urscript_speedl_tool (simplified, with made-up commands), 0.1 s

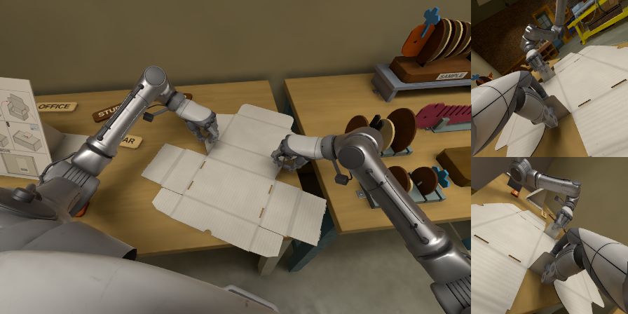R 137 581 395, -28 95 13, -87 -31 40, 0, tips 18 41 122, 20 56 123, 7 49 68, -11 46 60. L -82 581 486, 28 95 -10, -89 30 33, 0, tips 18 -40 122, 20 -56 123, 7 -49 67, -11 -47 60. Base. Head 22 54. Camera 626, 0 81 59, 100 0 0

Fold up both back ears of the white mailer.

right: speedl(in_tool([-0.022, -0.024, -0.001, 0.00, 0.00, 0.00]), a=5)
right: rq_move(255)
right: set_thumb([0.000, 0.000, 0.000])
right: set_index([0.000, 0.000, 0.000])
right: set_middle([0.000, 0.000, 0.000])
right: set_ring([0.000, 0.000, 0.000])
left: speedl(in_tool([-0.010, -0.020, 0.006, 0.00, 0.00, 0.00]), a=5)
left: rq_move(254)
left: set_thumb([0.000, 0.000, 0.000])
left: set_index([0.000, 0.000, 0.000])
left: set_middle([0.000, 0.000, 0.000])
left: set_ring([0.000, 0.000, 0.000])
set_base([-0.021, 0.017, 0.00])
set_head([0.00, 0.00])
